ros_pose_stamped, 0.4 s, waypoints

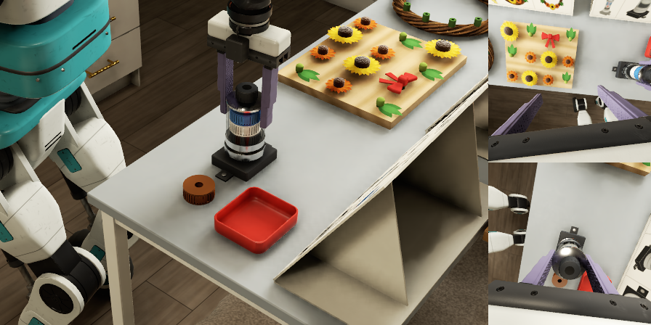R 509 -82 107, 0 0 -100, 99 -13 0, 67. L 521 196 259, 0 0 -100, 0 -100 0, 128. Camera 943 -1141 889, -30 73 -61, 92 40 3
right_pose: {position: {x: 0.5092, y: -0.0821, z: 0.1072}, orientation: {x: -0.753, y: -0.658, z: -0.001, w: 0.001}}
right_gripper: {position: 0.0675}
left_pose: {position: {x: 0.5214, y: 0.1965, z: 0.2594}, orientation: {x: 1.000, y: 0.000, z: 0.000, w: 0.000}}
left_gripper: {position: 0.1280}

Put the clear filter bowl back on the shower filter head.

right_pose: {position: {x: 0.5091, y: -0.0832, z: 0.1044}, orientation: {x: -0.757, y: -0.653, z: -0.001, w: 0.001}}
right_gripper: {position: 0.0775}
left_pose: {position: {x: 0.5220, y: 0.1960, z: 0.2590}, orientation: {x: 1.000, y: -0.002, z: 0.000, w: 0.000}}
